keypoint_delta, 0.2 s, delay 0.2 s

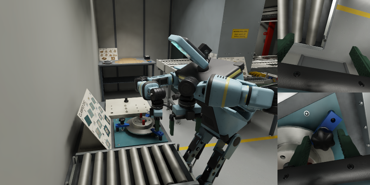R 104 546 911, 0 100 0, -1 0 -100, 53. L 200 423 663, 0 100 0, 98 0 18, 110. Base. Camera 622, 0 34 94, 100 1 0

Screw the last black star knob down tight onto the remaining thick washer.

R500490500501500506499500497 L500500500 B500500500
